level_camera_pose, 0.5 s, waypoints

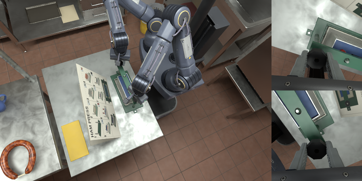R -7 919 537, 0 100 0, -100 0 3, 34. L 92 919 308, 0 100 0, -63 0 77, 35. Base. Camera 1102, 9 93 36, 100 -10 0
R498730384500600500400500503034 L523730327500600500437500577035 B500500500

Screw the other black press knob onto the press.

R498733384500600500400500503028 L523733327500600500437500577028
